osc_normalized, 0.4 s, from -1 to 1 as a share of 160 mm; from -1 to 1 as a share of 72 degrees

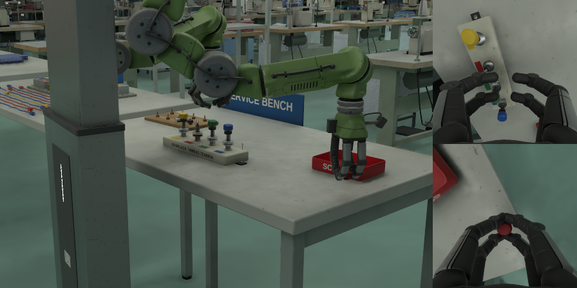R 393 -368 875, 0 0 -100, -29 -96 0, 0, tips 19 -3 146, 18 4 146, -18 2 146, -18 -4 146. L 333 165 949, 2 1 -100, 99 -12 1, 20, tips 18 18 131, 18 -18 131, -18 -18 131, -18 18 131. Base. Camera -567 -1415 1313, 49 84 -25, 86 -50 0

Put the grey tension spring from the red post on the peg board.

[-0.002, 0.001, 0.001, 0.000, 0.000, 0.000, 1.00, 0.000, 0.000, 0.000, 0.000, 0.000, 0.000, 0.000, 0.000, 0.000, 0.000, 0.000, 0.000, -0.222, -0.026, -0.254, -0.001, 0.002, -0.041, 0.68, 0.000, 0.000, 0.000, 0.000, 0.000, 0.000, 0.000, 0.000, 0.000, 0.000, 0.000, 0.000, 0.000, 0.000, 0.000]
